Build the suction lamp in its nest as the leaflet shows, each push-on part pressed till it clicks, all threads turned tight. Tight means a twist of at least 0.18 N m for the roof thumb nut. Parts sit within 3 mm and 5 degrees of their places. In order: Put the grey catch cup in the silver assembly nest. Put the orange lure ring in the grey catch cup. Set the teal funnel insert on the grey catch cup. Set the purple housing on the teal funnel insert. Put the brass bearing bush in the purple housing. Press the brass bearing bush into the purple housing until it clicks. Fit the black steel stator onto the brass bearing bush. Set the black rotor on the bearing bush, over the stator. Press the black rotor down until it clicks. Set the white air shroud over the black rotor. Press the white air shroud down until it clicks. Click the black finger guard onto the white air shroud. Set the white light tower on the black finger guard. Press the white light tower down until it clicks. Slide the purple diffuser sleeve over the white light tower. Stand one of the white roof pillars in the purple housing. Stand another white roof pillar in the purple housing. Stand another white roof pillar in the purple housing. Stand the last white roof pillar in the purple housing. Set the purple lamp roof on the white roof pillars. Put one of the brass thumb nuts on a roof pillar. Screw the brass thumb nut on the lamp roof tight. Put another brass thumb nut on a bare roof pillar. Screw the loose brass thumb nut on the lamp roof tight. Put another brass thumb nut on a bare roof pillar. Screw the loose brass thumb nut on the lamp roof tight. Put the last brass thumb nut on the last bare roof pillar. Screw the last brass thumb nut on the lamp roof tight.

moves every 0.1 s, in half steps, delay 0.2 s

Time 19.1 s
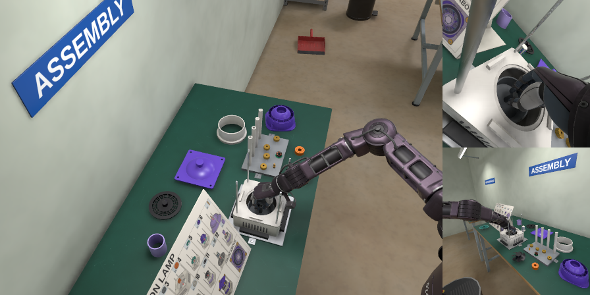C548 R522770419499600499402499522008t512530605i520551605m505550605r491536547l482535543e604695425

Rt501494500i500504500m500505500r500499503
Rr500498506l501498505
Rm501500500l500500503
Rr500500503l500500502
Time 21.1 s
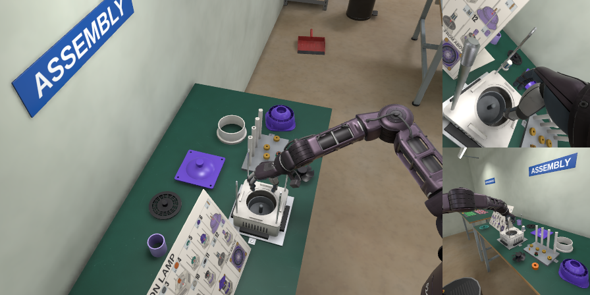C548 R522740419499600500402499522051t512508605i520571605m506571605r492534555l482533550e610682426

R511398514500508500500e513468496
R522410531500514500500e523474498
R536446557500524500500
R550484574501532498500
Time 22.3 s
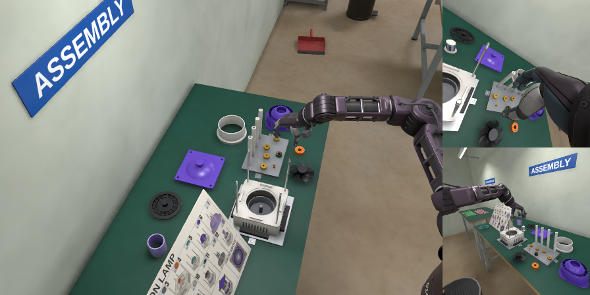C548 R544722453499600500426500567051t512507605i520571605m506571605r492534555l482533550e629681428

R551548580501536498500
R549548576502534501500
R547558571502532501500
R542568564501528498500
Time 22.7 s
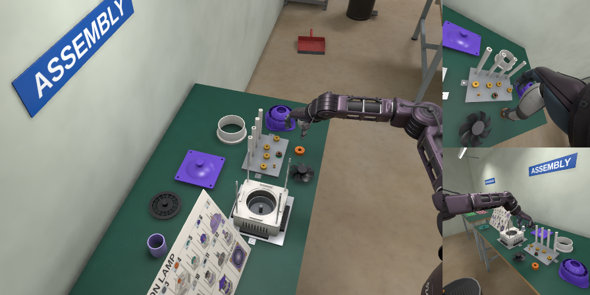C548 R555732471500600499446501584051t512507605i520571605m506571605r492534555l482533550e632685429

R532580552501522498500
R524590537502518501500
R516596522502512501500
R510594512
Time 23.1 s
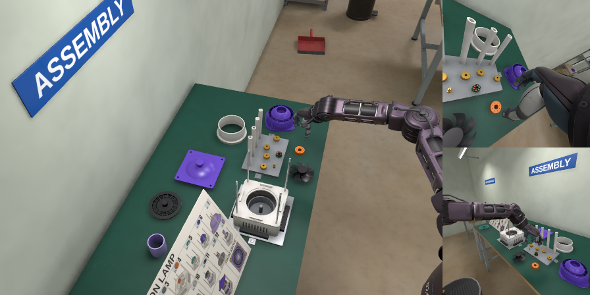C548 R564747485500600499465501594051t512507605i520571605m506571605r492534555l482533550e630689429

R503572504500502500500
R501548498
R500522496
hold
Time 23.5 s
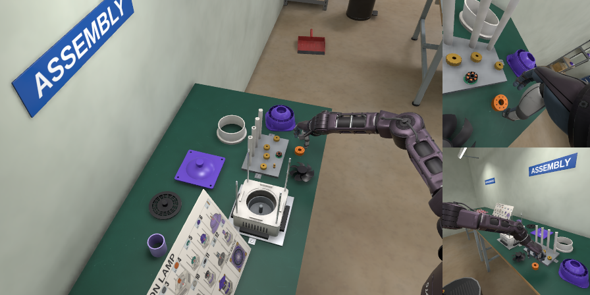C548 R567766489500600500470500595051t512507605i520571605m506571605r492534555l482533550e624695429

hold
hold
hold
R501508498
R500520500
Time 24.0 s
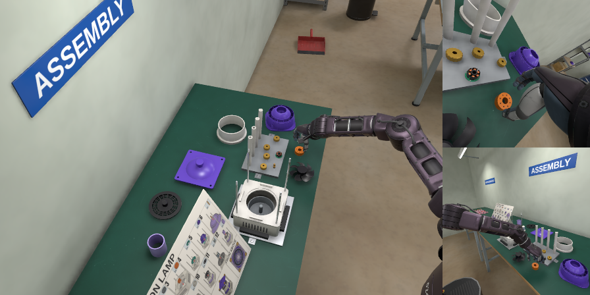C548 R567769489500600500470500595051t512507605i520571605m506571605r492534555l482533550e623697429

R500528500
R501530498
R501526498
R499522497
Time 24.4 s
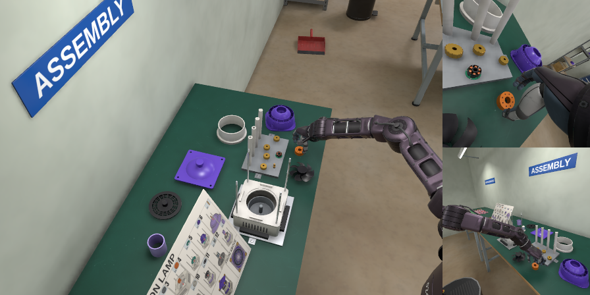C548 R567773489500600499470500595051t512507605i520571605m506571605r492534555l482533550e621698428

R499512497
hold
R502498496
Rt500506500i500494500m500494500
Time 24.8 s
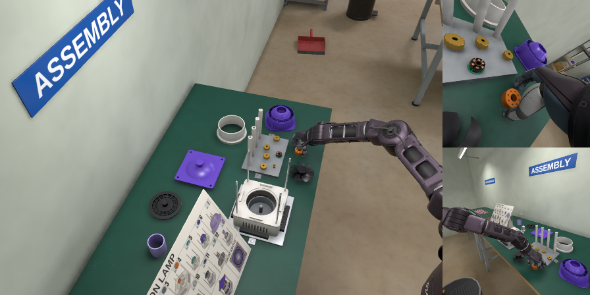C548 R566778489500600500470500595051t512507605i520571605m506571605r492534555l482533550e618701428

Rt500512500i500488500m500488500
Rt500512500i500488500m500488500
Rt500511500i500488500m500488500
Rt500501500i500499500m499500500
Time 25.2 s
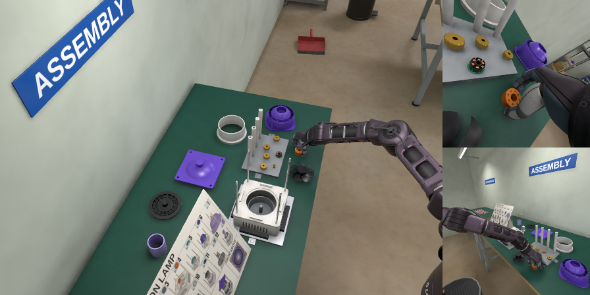C548 R567778489500600500470500595040t512512605i520565605m506565605r492534555l482533550e619701428

Rt501507498i499499499m500499498r500500499l500500499
Rt501512497i499498499m500498498r500500497l500500498
Rt501513497i499495499m500495498
Ri499493499m500493499l500500498
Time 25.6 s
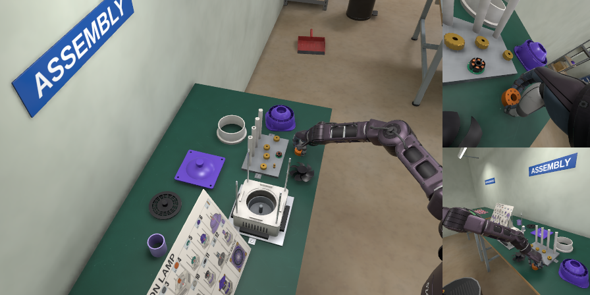C548 R567778489500600500470500595033t512515605i520561606m505561605r492534555l482533550e619701428

Ri499492498r500500498l500500498
Rr500500498
R501492498i500493499r500500498l501501498
R501484498
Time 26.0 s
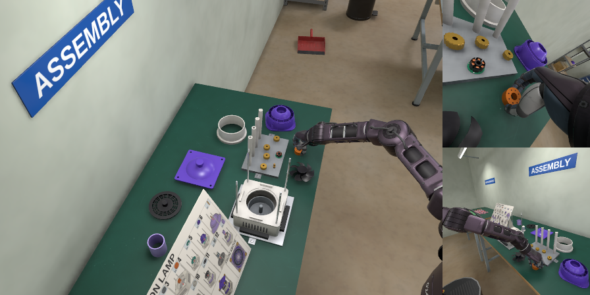C548 R567778489500600500470500595032t513517604i520561605m506561605r492534552l482533547e619701428

R500474496t500513498r500500498l500500498
R500468496
R502476496
Rt501513498r500501498l500501499
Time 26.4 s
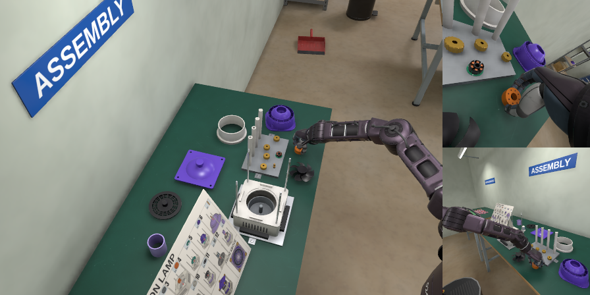C548 R566776489500600500470500595032t513516604i520560605m506560605r492534550l482534545e620700428

R501498498
hold
R499496497
R501482498
R502464496
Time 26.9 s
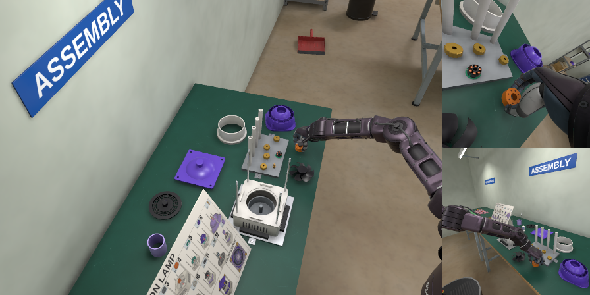C548 R567773489500600500470500595032t512516605i520560606m506560606r492535548l482535544e621698429

R500434496
R498410495
R494400486500496500500
R488400474500490500500
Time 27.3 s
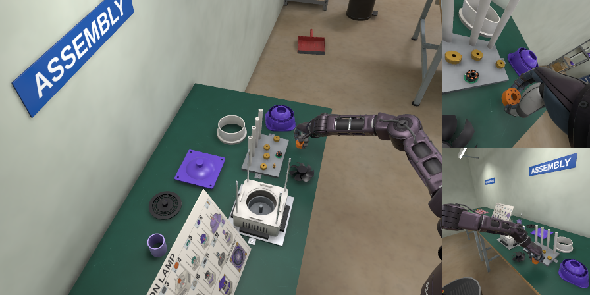C548 R566765489500600500470500595032t512516605i520560606m506560606r492535548l482535543e625696429

R478406460502484501500
R466416447500478500500
R459430435500472500500
R453442425500468500500t502512498m499494498r500501499l500500499e504478497
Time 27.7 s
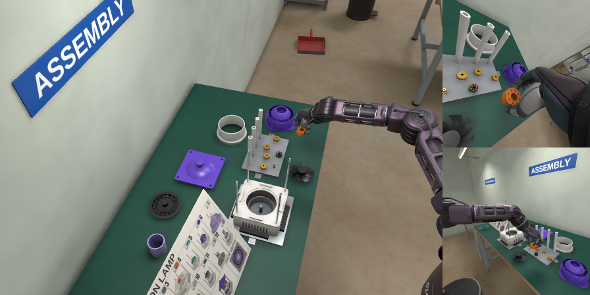C548 R564744484499600500464499593032t512516605i520560606m506560606r492535548l482535543e632691429

R451452419500468500500e496480498
R449458416500466500500
R447462415500464500500
R445462414500464500500
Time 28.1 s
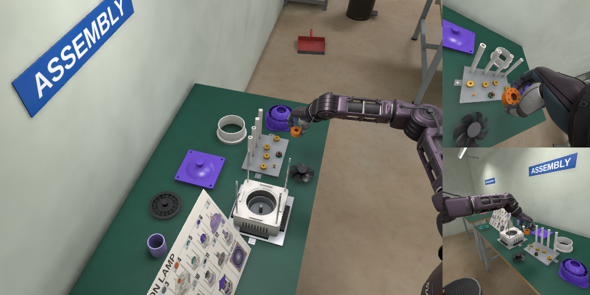C548 R554731469499600501444499583032t513516605i520560606m505560605r492535547l482535543e632687429

R447460415500464500500
R449462416500464500500
R448460413499464502500
R449462416499466502500e463474493
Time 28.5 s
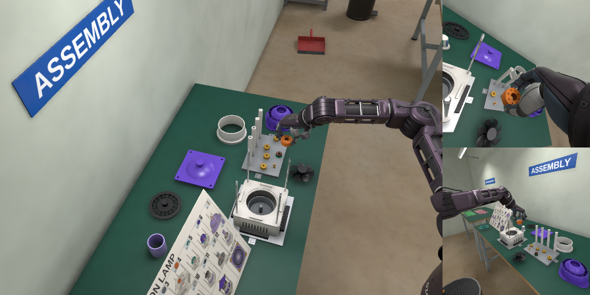C548 R542723451499600501424499565032t513516605i520560606m505560605r492536547l482535543e628684428

R448470413500464500500e458472490
R449482416500464500500e458480490
R452512422499468502500e462494492
R460546433499474502500
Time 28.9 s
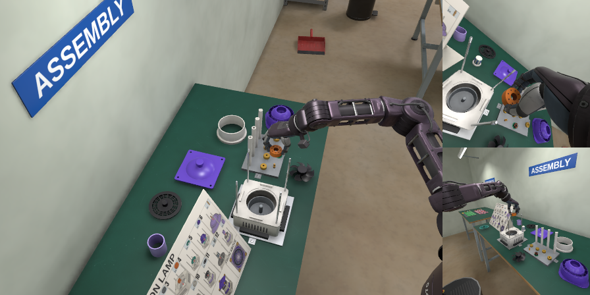C548 R531715433499600501409499542032t513516605i520560606m505560605r492536547l482535543e619678427

R473576455500482500500
R487596478500490500500
R496604491
R502604496
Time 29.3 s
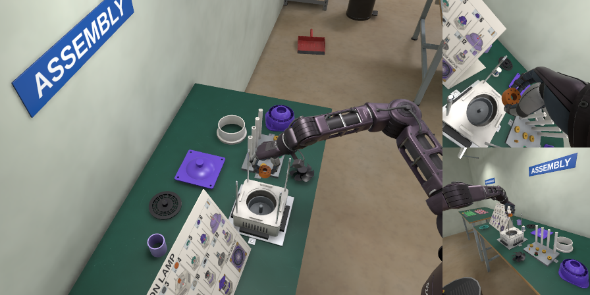C548 R522724419499600501403499524032t513516605i520560606m505560605r492536547l482535543e611679426

R504602497t500513497i498493498m501495498e488536501
R501594498e489530499
R501570498
R501546498
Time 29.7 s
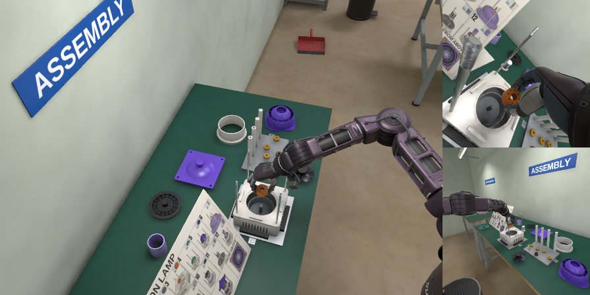C548 R521747418499600500403499522031t513516605i520560605m505560605r492536547l482535543e609688426

R501520498
hold
R502498496
hold
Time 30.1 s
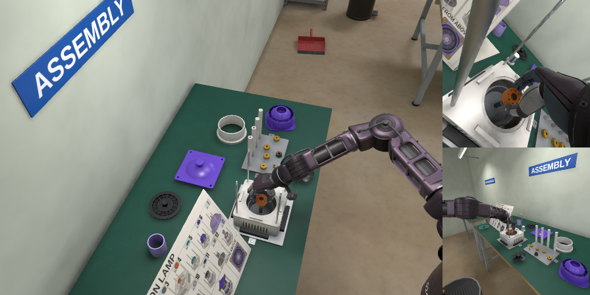C548 R521758419498600501402498522032t512516604i519560605m506560605r492536547l482535543e607692426

R501500498
R503510499
R503520499
R503526499
R501530498
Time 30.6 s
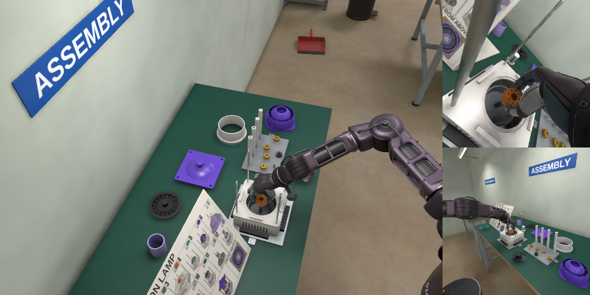C548 R521759418498600500403498522032t512516604i519560605m506560605r492536547l482535543e607693426

R501530498
R501526498
R501526498
R501526498
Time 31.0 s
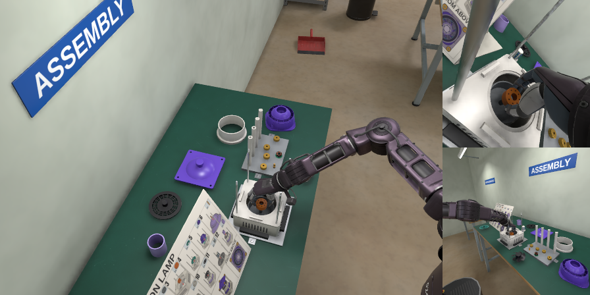C548 R521766419498600500403498522032t512516604i519560605m506560605r492536547l482535543e606696425

R501522498
R501518498
R501510498
hold
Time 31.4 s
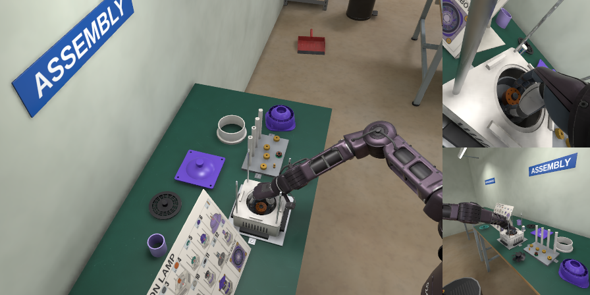C548 R521771419498600500403498522032t512516604i519560605m506560605r492536547l482535543e605698425

hold
R502500496t500509499i500495499m500496499
Rt500503500i500498500m500499500
Rt500499500i500501500m500501500
R501498498t500497500i500503500m500503500
